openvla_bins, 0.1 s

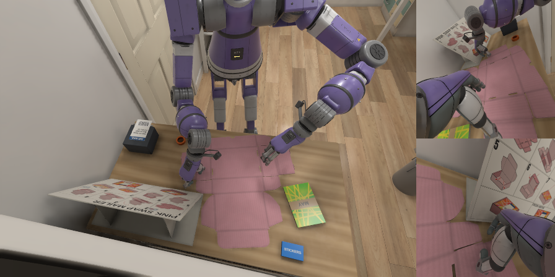R -49 166 863, 21 42 88, -66 73 -19, 22, tips 16 21 106, 17 73 108, 6 44 74, -10 40 66. L 269 53 806, 10 52 85, 91 -39 13, 96, tips 15 12 123, 21 -106 124, 4 -106 125, -13 -107 122. Base. Camera 828, -10 -53 -84

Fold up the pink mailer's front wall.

128 129 129 128 128 128 58 128 128 128 128 128 128 128 128 128 128 128 128 128 128 128 128 128 128 255 128 128 128 128 128 128 128 128 128 128 128 128 128 128 128
